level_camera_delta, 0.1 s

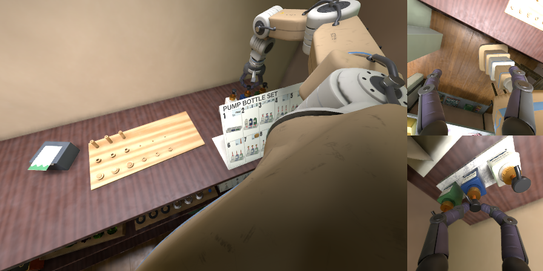R 229 483 668, 7 97 25, -96 0 27, 18, tips 0 -18 146, 0 17 146. L -462 186 -80, 0 100 0, 67 0 75, 126, tips 0 75 146, 0 -74 147. Base. Head -48 53. Camera 1466, 0 80 59, 100 0 0

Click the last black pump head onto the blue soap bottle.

R505499498500500501485t500513495i500481492 L500500500500500500500 B500500500
